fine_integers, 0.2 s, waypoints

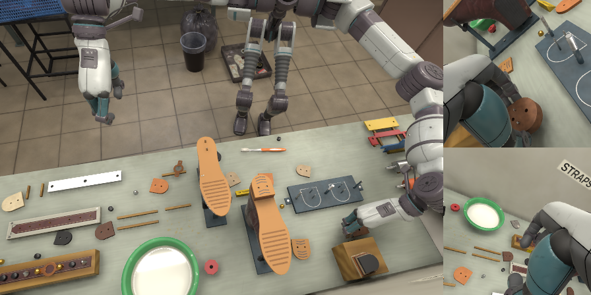R 854 -458 375, 0 0 -100, 100 5 0, 30, tips 24 24 133, 24 93 135, 9 54 92. L 975 284 52, 13 5 -99, -33 94 0, 51, tips 22 -21 153, 30 -92 155, 6 -93 155. Base. Camera 1247 -159 909, -51 -3 -86, -12 99 3
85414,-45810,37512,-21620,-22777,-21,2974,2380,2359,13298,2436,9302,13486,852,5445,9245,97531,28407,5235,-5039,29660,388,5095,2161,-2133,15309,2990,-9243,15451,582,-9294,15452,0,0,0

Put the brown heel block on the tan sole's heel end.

85397,-45805,37529,-21620,-22777,-24,2932,2381,2312,13336,2407,9304,13477,853,5446,9257,97534,28426,5261,-5041,29657,389,3635,2369,-4979,14708,2956,-7419,15121,594,-8268,15209,5,15,-3
